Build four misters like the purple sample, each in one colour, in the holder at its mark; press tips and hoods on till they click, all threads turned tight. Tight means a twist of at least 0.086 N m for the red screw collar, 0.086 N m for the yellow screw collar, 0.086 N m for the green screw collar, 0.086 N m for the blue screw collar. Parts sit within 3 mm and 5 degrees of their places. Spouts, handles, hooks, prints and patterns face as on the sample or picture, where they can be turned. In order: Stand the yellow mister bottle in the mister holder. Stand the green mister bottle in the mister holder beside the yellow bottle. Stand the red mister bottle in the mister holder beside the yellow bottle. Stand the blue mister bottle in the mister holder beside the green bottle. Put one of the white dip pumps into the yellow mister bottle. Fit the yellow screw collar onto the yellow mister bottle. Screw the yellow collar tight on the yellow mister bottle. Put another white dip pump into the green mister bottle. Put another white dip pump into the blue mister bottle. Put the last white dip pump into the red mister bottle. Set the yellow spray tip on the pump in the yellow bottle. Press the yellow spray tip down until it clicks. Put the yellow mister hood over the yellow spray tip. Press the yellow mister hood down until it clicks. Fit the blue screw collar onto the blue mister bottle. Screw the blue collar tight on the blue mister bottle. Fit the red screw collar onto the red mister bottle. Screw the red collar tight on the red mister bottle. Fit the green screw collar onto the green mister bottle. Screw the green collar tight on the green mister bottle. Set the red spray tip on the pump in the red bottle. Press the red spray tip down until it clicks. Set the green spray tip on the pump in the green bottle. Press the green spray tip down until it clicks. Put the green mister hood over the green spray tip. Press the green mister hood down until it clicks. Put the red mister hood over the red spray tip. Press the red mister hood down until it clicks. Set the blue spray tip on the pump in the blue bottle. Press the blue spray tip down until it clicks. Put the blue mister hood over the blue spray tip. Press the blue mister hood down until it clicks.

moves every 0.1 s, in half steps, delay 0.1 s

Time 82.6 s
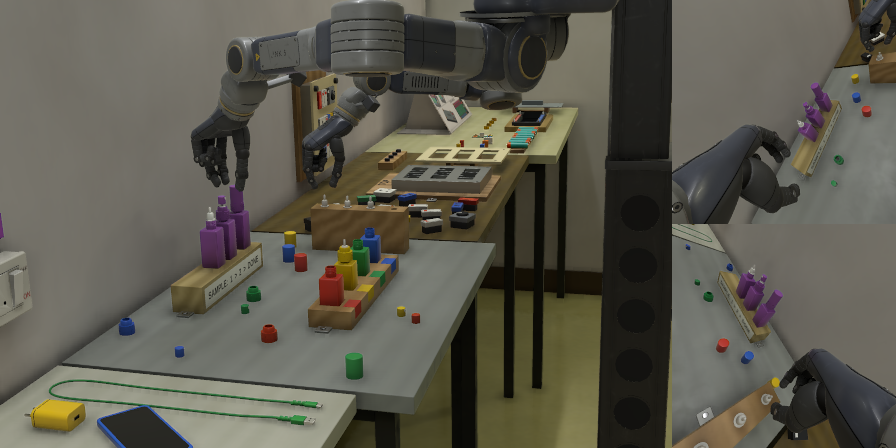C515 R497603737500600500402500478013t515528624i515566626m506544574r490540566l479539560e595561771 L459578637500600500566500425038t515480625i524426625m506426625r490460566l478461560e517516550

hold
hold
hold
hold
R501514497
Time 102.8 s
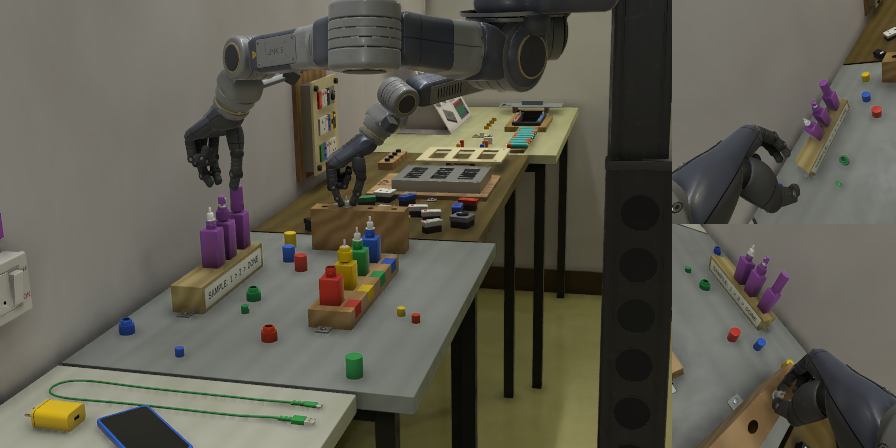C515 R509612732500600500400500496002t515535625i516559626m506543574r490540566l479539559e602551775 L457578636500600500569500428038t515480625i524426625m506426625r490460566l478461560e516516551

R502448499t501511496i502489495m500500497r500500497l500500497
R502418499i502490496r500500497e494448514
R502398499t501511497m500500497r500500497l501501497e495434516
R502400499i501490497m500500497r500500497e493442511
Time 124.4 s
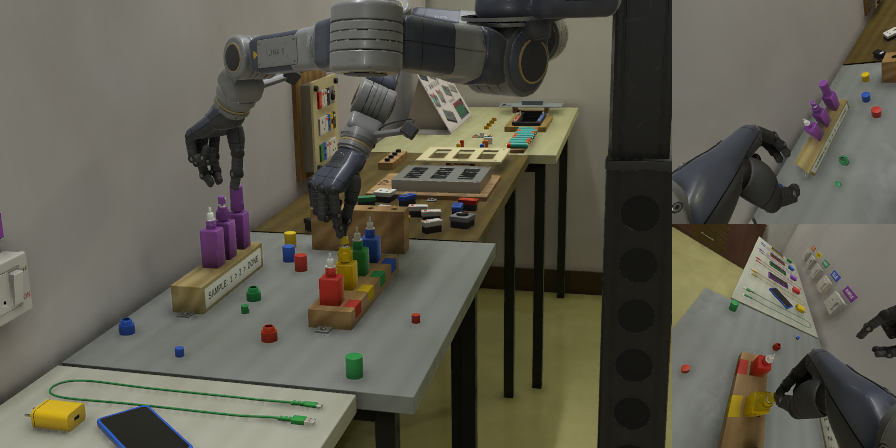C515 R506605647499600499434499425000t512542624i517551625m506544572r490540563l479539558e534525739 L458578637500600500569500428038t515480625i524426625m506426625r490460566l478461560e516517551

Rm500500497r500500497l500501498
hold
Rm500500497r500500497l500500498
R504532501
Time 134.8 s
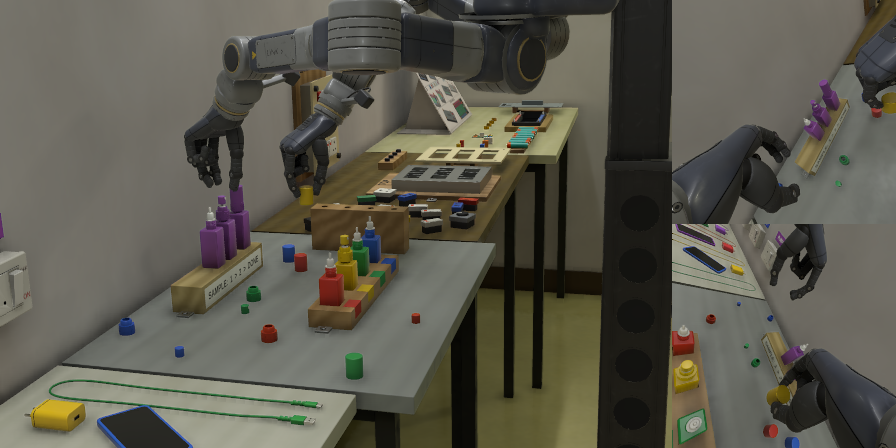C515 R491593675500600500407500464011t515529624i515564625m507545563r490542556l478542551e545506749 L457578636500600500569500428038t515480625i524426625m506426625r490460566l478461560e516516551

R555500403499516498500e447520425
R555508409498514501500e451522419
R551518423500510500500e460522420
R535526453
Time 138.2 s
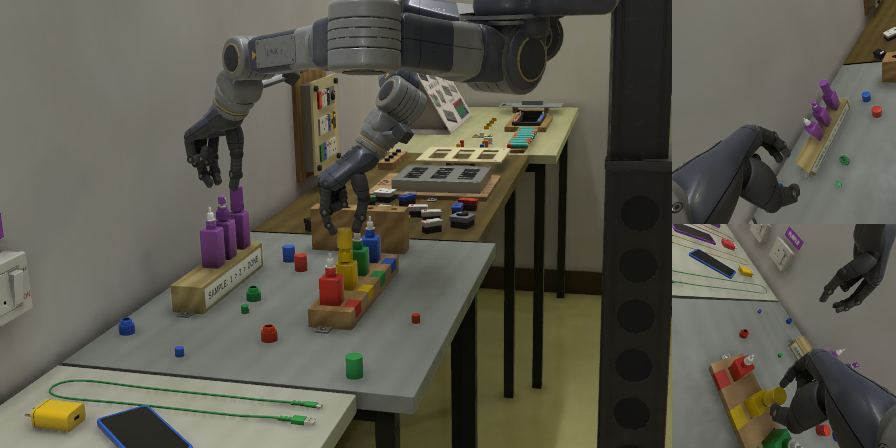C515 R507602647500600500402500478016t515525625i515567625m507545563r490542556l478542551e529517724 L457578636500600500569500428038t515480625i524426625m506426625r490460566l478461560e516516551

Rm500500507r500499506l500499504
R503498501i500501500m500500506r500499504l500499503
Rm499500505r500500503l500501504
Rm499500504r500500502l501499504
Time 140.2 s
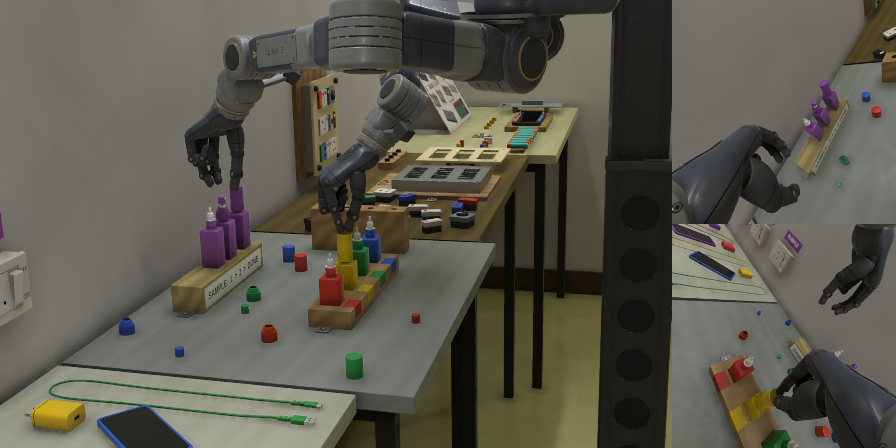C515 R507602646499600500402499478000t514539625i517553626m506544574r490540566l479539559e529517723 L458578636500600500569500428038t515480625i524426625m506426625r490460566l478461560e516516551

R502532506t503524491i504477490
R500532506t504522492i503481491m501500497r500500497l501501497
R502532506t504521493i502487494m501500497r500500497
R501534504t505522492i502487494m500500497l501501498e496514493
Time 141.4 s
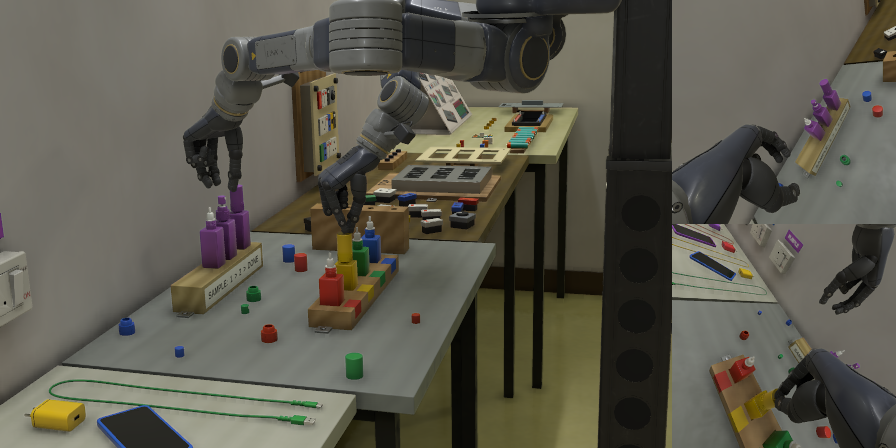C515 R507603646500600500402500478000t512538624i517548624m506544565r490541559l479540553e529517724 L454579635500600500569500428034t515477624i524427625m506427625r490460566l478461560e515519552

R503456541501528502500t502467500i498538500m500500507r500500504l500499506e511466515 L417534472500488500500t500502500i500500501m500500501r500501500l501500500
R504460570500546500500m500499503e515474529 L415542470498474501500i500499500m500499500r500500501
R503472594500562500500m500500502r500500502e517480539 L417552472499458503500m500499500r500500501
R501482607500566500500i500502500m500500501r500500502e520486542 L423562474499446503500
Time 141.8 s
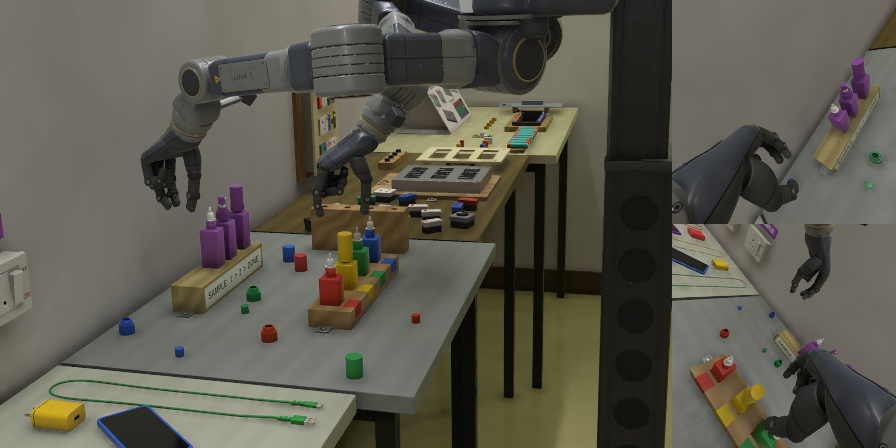C515 R506596655500600500400500499044t515507624i515587625m506543573r491540563l478539559e531512728 L438587629501600500576499435034t515477624i524428626m506428626r490460566l479461559e510524556

R499488609500560500500e524488549 L427570475499436503500
R499494609500552500500r499500502e530490555 L434580479501426502500
R499496609500546500500e536490560 L446588484501420502500
R500498611502538499500r500500501e543488562 L463590489498416501500
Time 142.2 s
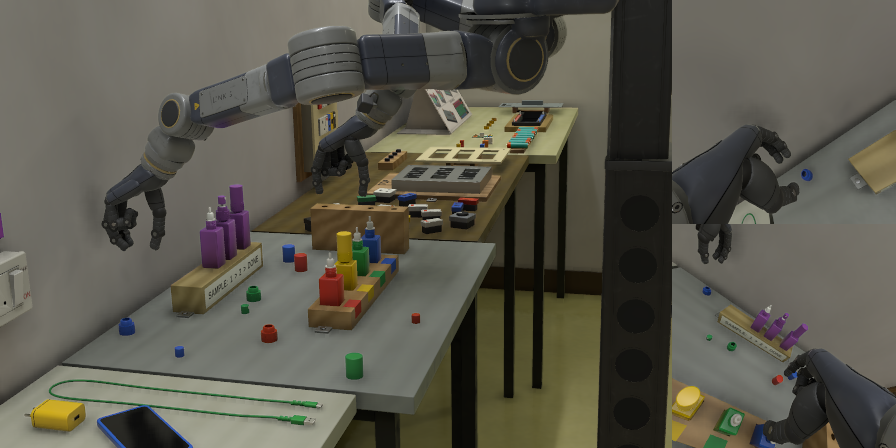C515 R506593682500600499412500547047t515504624i515589625m506543574r490540566l478539560e539509742 L420605623501600501599499484036t515478624i524428625m506427625r490460566l479461560e501528571

R499498609502532499500e549486562 L477588493499418503500
R501500609500528500500e555488560 L489576497499440503500
R501500609500524500500e561488560 L497558499499464503500
R499502609500516500500 L502530499499484503500
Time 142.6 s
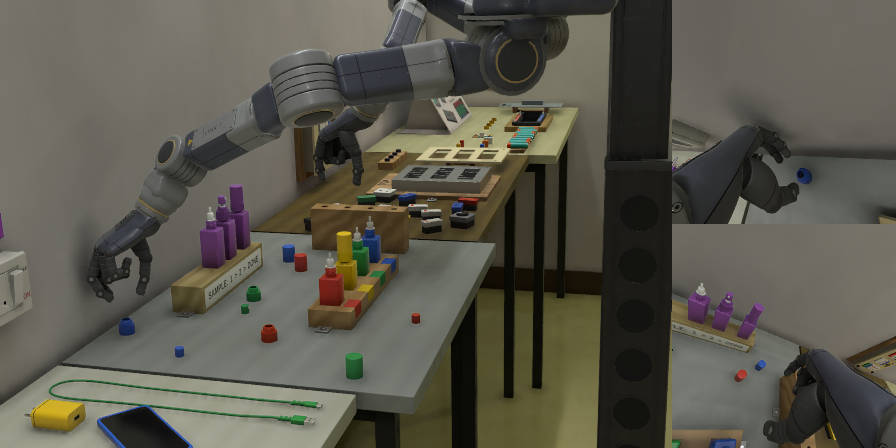C515 R505593703500600499424500565047t515504624i515589625m506543574r490540566l478539560e548506752 L415621622501600501595499531036t515478624i524427625m506427625r490460566l479461560e496536584

R499502608500510500500e576522568
R499502608502506499500e584546574 L502498499
R499504608e588552564
R499504608501502502500e584540547
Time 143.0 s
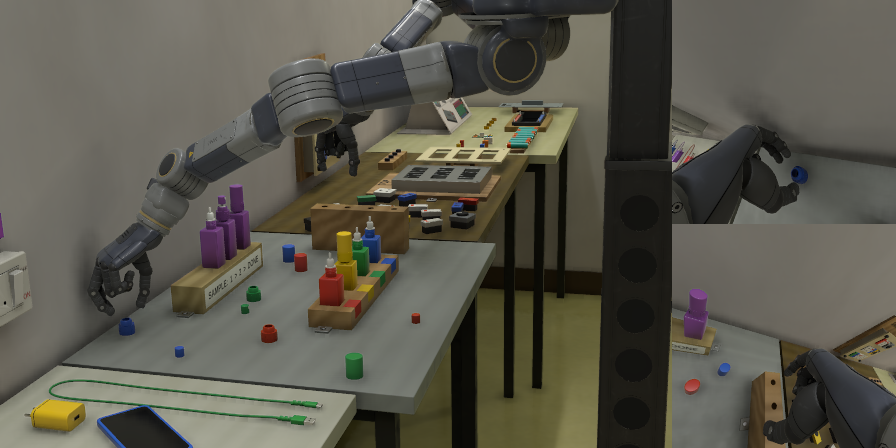C515 R505593727500600499430501572047t515504624i515589625m506543574r490540566l478539560e565510767 L415625622500600500593500538036t515478624i524427625m506427625r490460566l479461560e496539587

R499504609e580518533
R501506607e570504522
R501506607e557502513
R498504606e549502509
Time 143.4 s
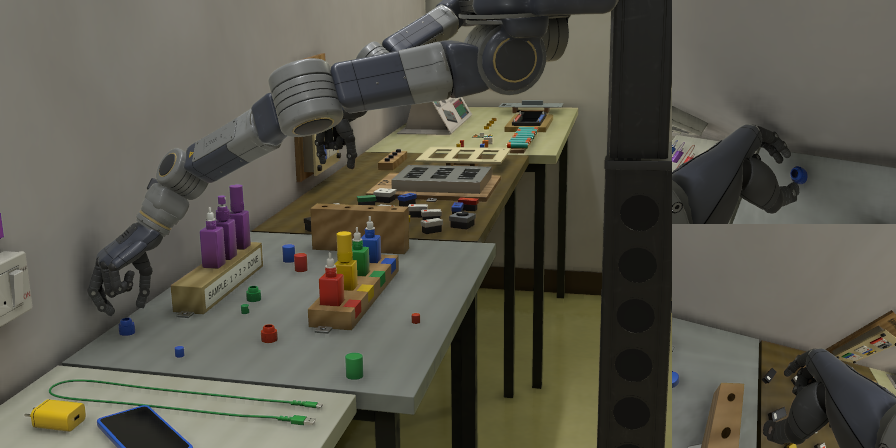C515 R504594751500600499431500572047t515504624i515589625m506543574r490540566l478539560e583515775 L415625622500600500593500538036t515478624i524427625m506427625r490460566l479461560e496539587

R499506601e535502505
R500504584
R501502561
R502500531
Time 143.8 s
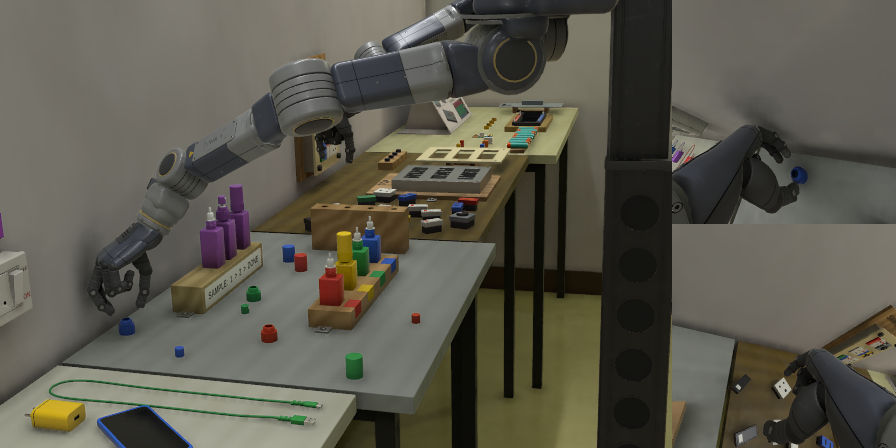C515 R504596773500600499431500572047t515504624i515589625m506543574r490540566l478539560e593515777 L415625622500600500593500538036t515478624i524427625m506427625r490460566l479461560e496539587

R502500508
hold
hold
R501498497
hold
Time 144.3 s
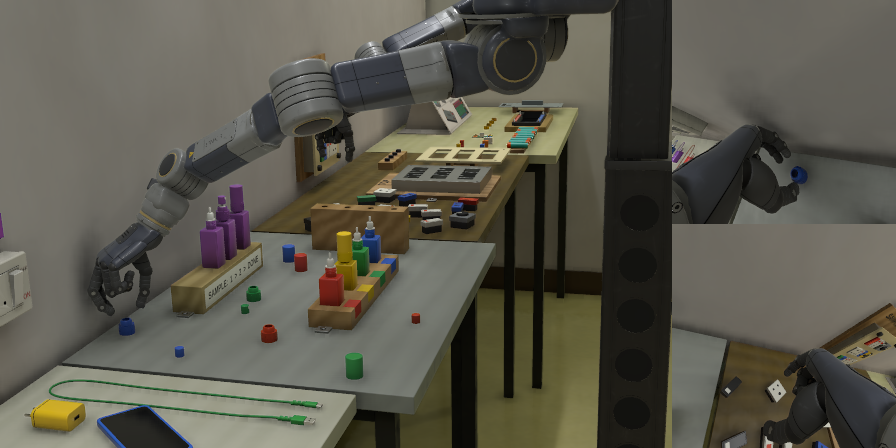C515 R504596777500600500431500572047t515504624i515589625m506543574r490540566l478539560e594516777 L415625622500600500593500538036t515478624i524427625m506427625r490460566l479461560e496539587

R501498496
hold
R501498496
hold
hold
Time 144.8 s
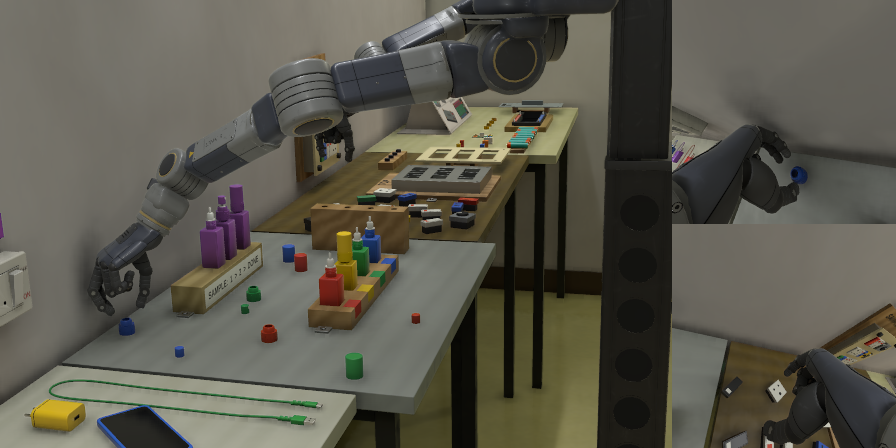C515 R503596777500600500431500572047t515504624i515589625m506543574r490540566l478539560e594516777 L415625622500600500593500538036t515478624i524427625m506427625r490460566l479461560e496539587

hold
R502498499 Le502514499
Le504532494
L504500499e510544491
Le512548492
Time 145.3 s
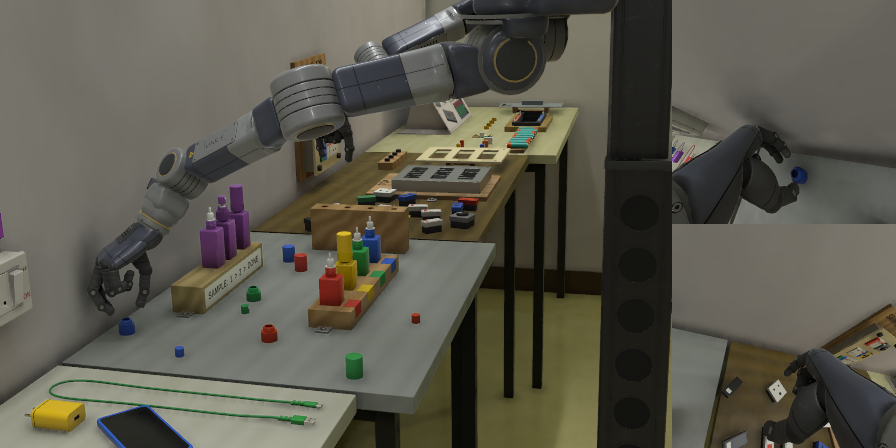C515 R503596777500600500431500572047t515504624i515589625m506543574r490540566l478539560e594516777 L415625622500600500593500538036t515478624i524427625m506427625r490460566l479461560e496542586

Le513550496
Le515550500
Le514546504
Le514546510
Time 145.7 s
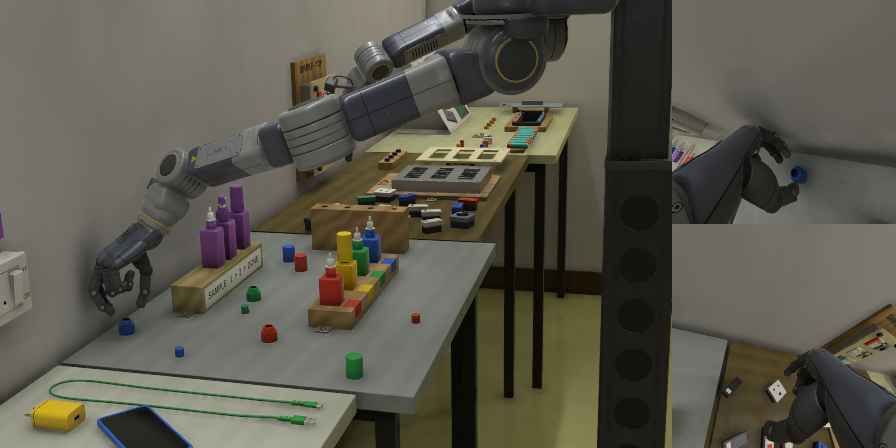C515 R503596777500600500431500572047t515504624i515589625m506543574r490540566l478539560e594516777 L415625622500600500593500538036t515478624i524427625m506427625r490460566l479461560e500552584

Le514544512
L502500499e515542514
Le515542520
Le516540522
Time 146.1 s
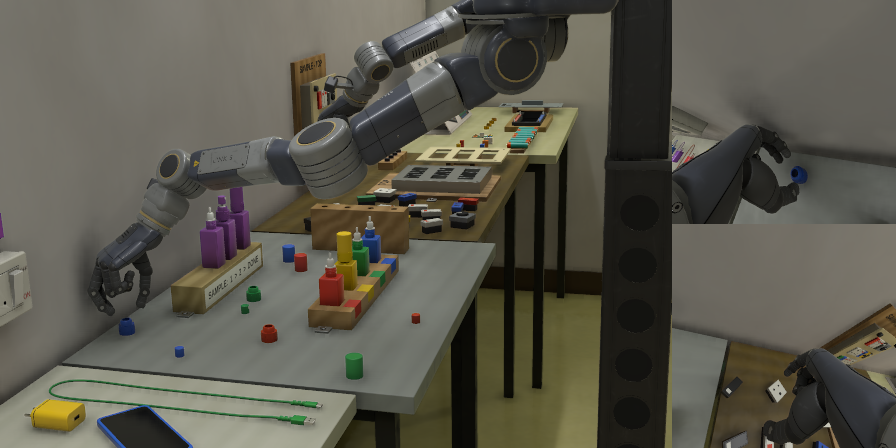C515 R503596777500600500431500572047t515504624i515589625m506543574r490540566l478539560e594516777 L415625622500600500593500538036t515478624i524428625m506427625r490460566l479461560e503562585

Le514536525
Le515534527
Le514532529
Le514528531
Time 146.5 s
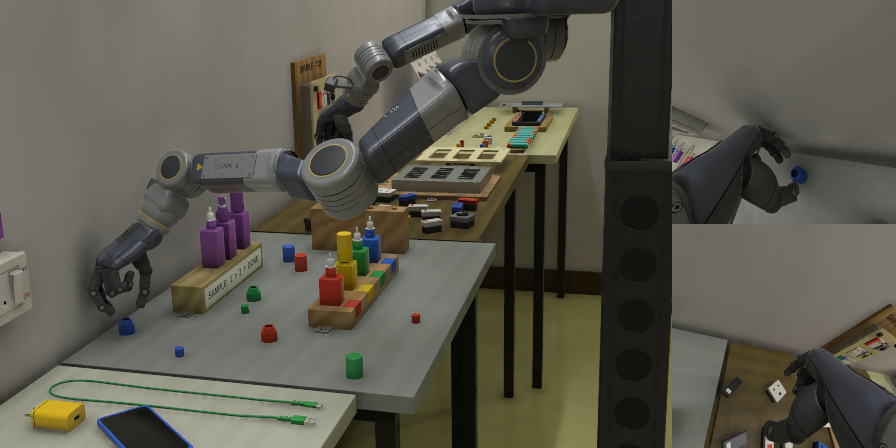C515 R503596777500600500431500572047t515504624i515589625m506543574r490540566l478539560e594516777 L415625622500600500593500538036t515478624i524427625m506427625r490460566l479461560e507570590

Le510520526
hold
hold
hold
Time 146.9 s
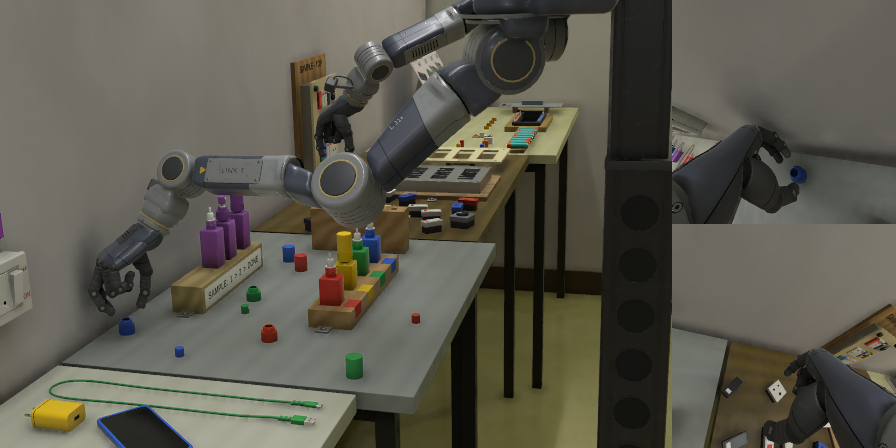C515 R503596777500600500431500572047t515504624i515589625m506543574r490540566l478539560e594516777 L415626622500600500593500538036t515478624i524427625m506427625r490460566l479461560e510575594

L501512496
L501526496
L501532497500498500500
L501528497
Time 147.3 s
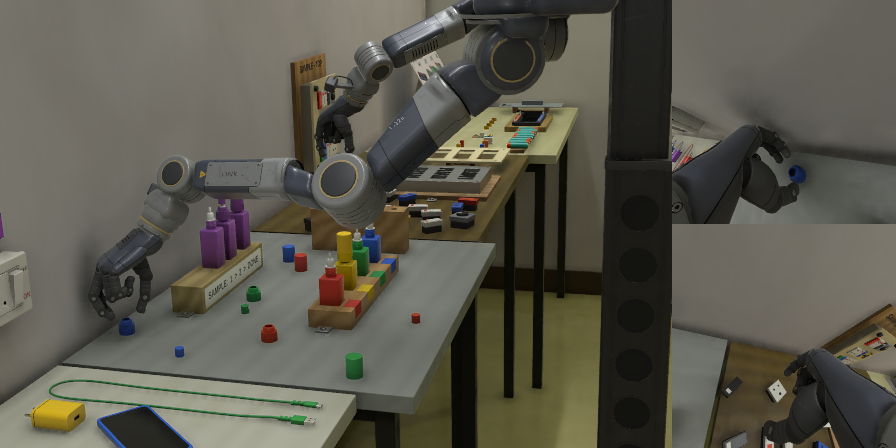C515 R503596777500600500431500572047t515504624i515589625m506543574r490540566l478539560e594516777 L415628622500600500593500538036t515478624i524427625m506427625r490460566l479461560e510575594

L501522497
L502516499
hold
hold
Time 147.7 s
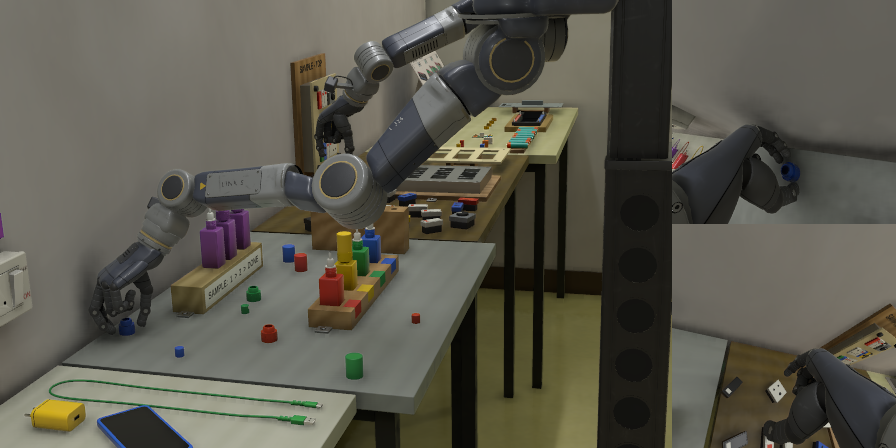C515 R503596777500600500431500572047t515504624i515589625m506543574r490540566l478539560e594516777 L415634622500600500592500538036t515478624i524427625m506427625r490460566l479461560e510576596

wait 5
L503498497
hold
hold
L502498499
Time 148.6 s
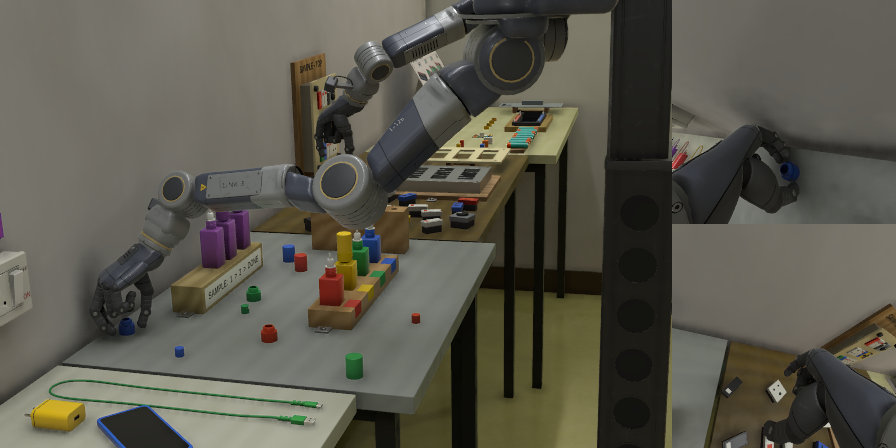C515 R503596777500600500431500572047t515504624i515589625m506543574r490540566l478539560e594516777 L415634621500600500592500538036t515478624i524427625m506427625r490460566l479461560e510576596

hold
Lt500496500i500503500m500504500
L503500501t500488500i500511500m500512500
L503502501i500511500
Lt500497500i500501500m500502500r500500499
Lt500494498i499501499m500502498r500500498l500500498
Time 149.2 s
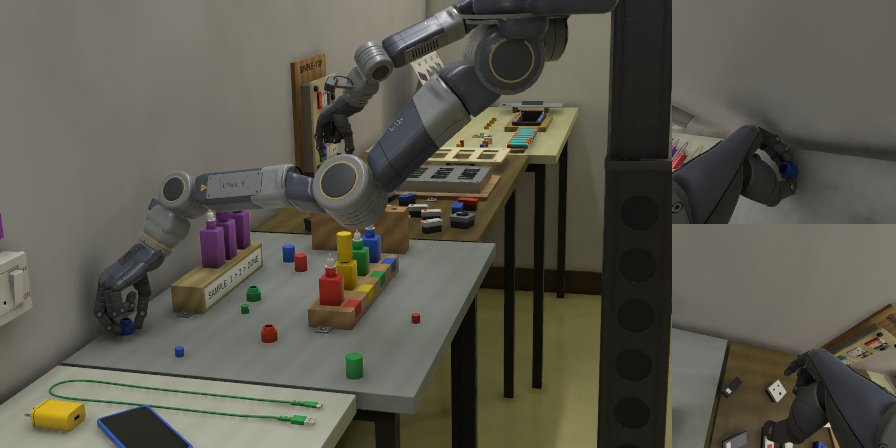C515 R503596777500600500431500572047t515504624i515589625m506543574r490540566l478539560e594516777 L415634622500600500592500538020t515471625i524436626m506436626r490460566l479461560e510576596

Lt501489496i499503498m500504497r500500497
L504496499t501489497i499505499r500500497l500500497
L506476500i499506499m500506498r500500497
L509452503r500500497l501500498
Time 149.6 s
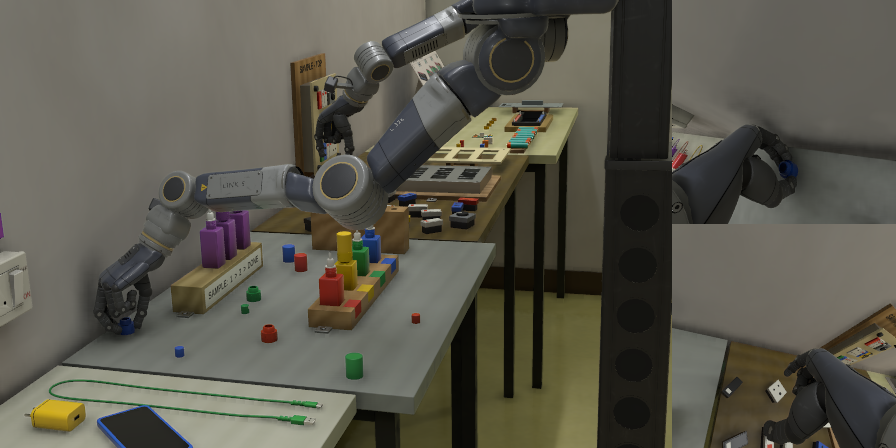C515 R503596777500600500431500572047t515504624i515589625m506543574r490540566l478539560e594516777 L415634622500600500592500539019t516469624i523435625m506436625r490460563l479460557e510576596

L528432514500498500500t500490497r500500497l501499498
L548422527r500500497l500500498
L567428538500496500500
L577440545500494500500r500499497l500500498
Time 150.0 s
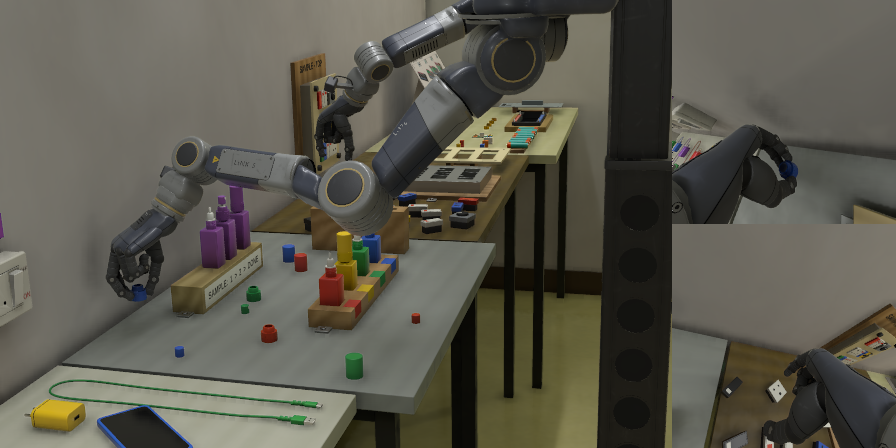C515 R503596777500600500431500572047t515504624i515589625m506543574r490540566l478539560e594516777 L422619626500600500592500540019t516469624i523435625m506436625r490460559l479460554e512578593

L585450548499492498500
L587458550499492498500e509512510
L589464554499494498500r499499499l500499499
L589466554499494498500
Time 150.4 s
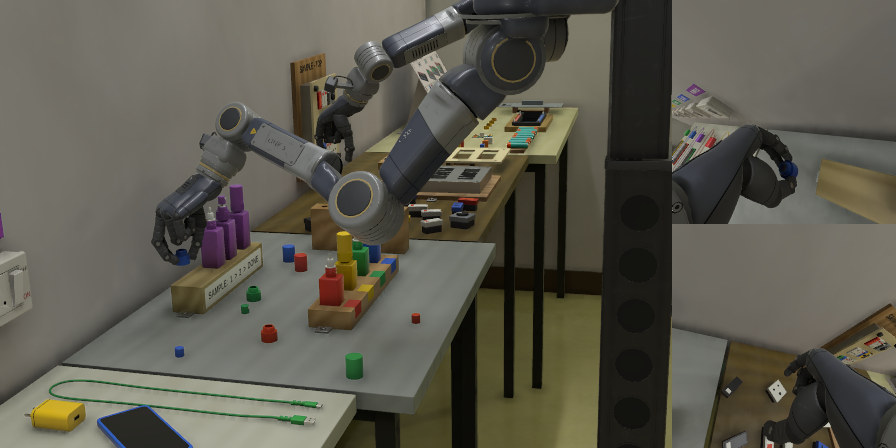C515 R503596777500600500431500572047t515504624i515589625m506543574r490540566l478539560e594516777 L440608637499600500589501545019t515469624i523435625m506436625r490459557l479460552e516582594

L591472555499494498500
L593474554500494500500r500498499l500499499
L593478554500494500500
L587478554502494499500e515514552
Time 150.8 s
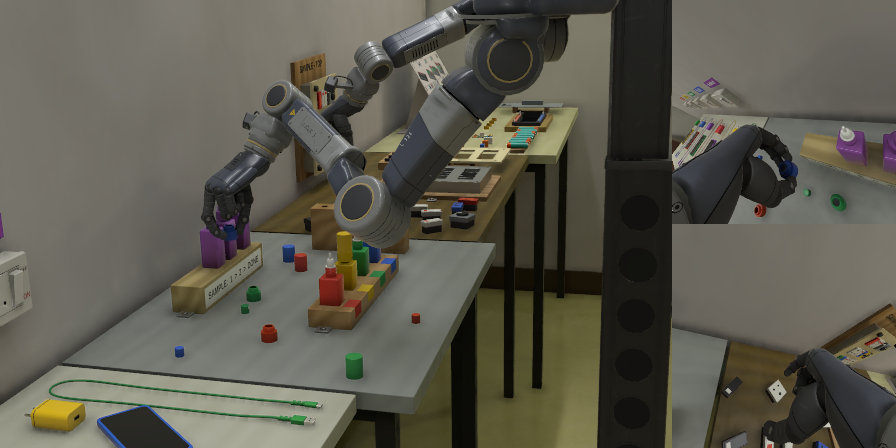C515 R503596777500600500431500572047t515504624i515589625m506543574r490540566l478539560e594516777 L460602649499600500587501549018t515469624i523435625m506436625r490458556l478458551e518585599

L561478548504496499500e544532578
L539492523499498498500e572544588
L529504505497498497500e564532563
L525504505497498499500e539516536
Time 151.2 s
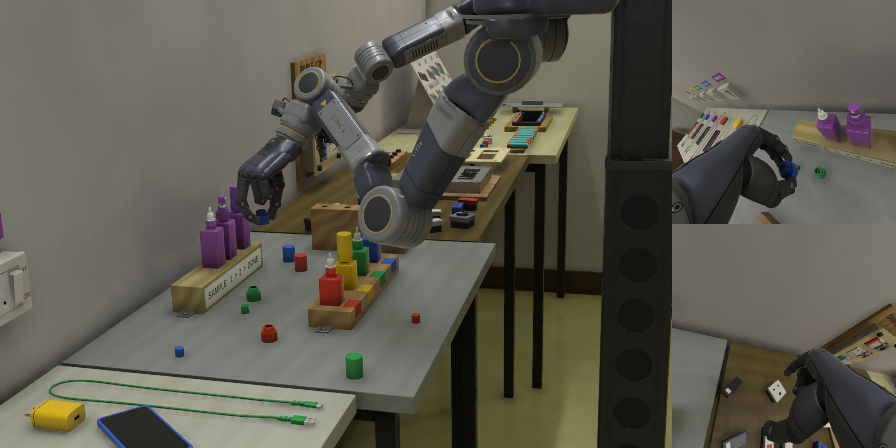C515 R503596777500600499431500572047t515504624i515589625m506543574r490540566l478539560e594516777 L473599657500600500586500552018t515469624i523435625m506436625r490457556l478458551e531593617

L522496510500498500500e527508531
L522496510500498500500e530506535
L523496512e532506534
L525496513500498500500e531504532
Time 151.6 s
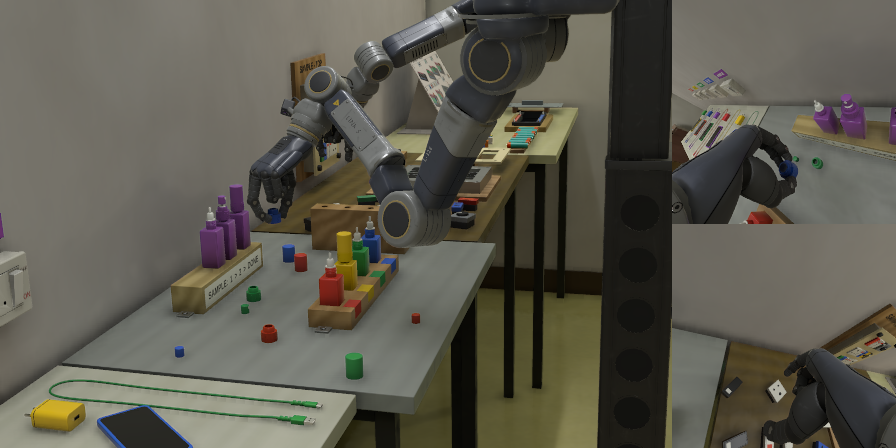C515 R503596777500600500431500572047t515504624i515589625m506543574r490540566l478539560e594516777 L477599659500600500585500553018t515469624i523435625m506436625r490457556l478458551e536594622

L538494519e546504546
L554492531500496500500e568502560
L569492539500494500500e580496565
L580492546500494500500e590490564
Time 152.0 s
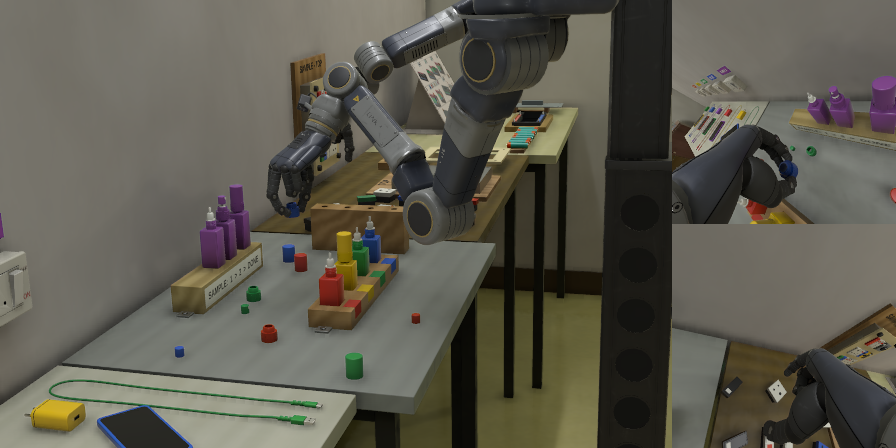C515 R503596777500600500431500572047t515504624i515589625m506543574r490540566l478539560e594516777 L486597665500600500584500555018t515469624i523435625m506436625r490457556l478458551e547595632

L590494551498494501500e597486559
L595498554498494501500e596480549
L595504554500494500500e592478538
L587512550e584476526
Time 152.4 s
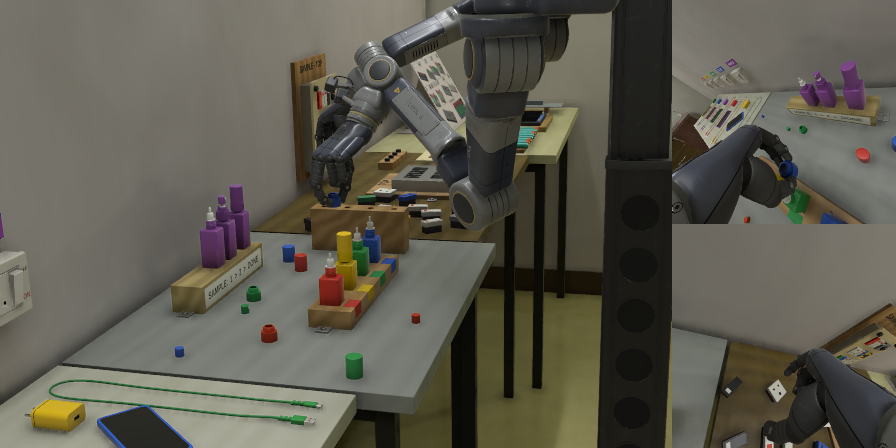C515 R503596777500600499431500572047t515504624i515589625m506543574r490540566l478539560e594516777 L505597677499600500581501559018t515469624i523435625m506436625r490457556l478458551e567592644

L575518543499498498500e574478516
L548526527e555484508
L523530512e533494498
L507520502502500499500e516498497
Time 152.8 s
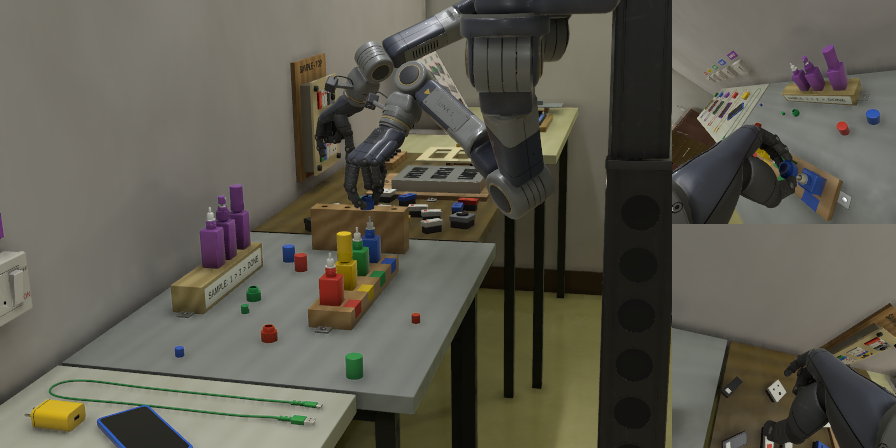C515 R504596777500600500431500572047t515504624i515589625m506543574r490540566l478539560e593516777 L519602685500600499580501560018t515469624i523435625m506436625r490457556l478458551e583588647

hold
L501500497
hold
hold
Lt499490497i500505498m500505499
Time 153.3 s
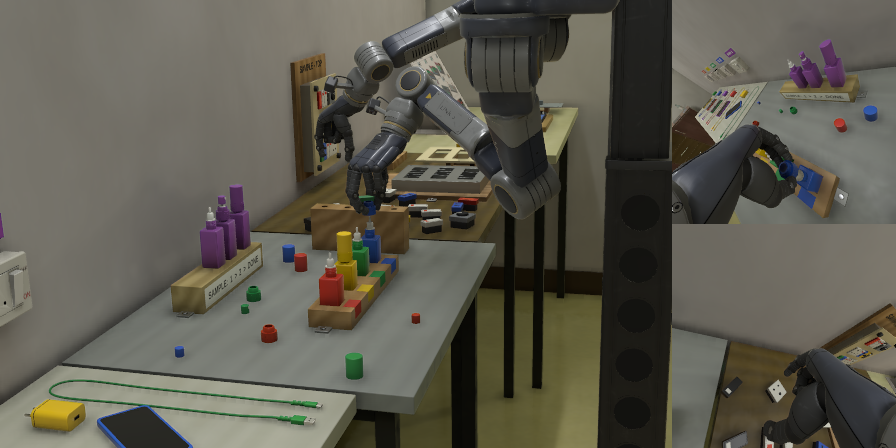C515 R503596777500600500431500572047t515504624i515589625m506543574r490540566l478539560e593516777 L519604685500600500580500560018t515469624i523435625m506436625r490457556l478458551e585588647

hold
hold
hold
L503514497501500502500
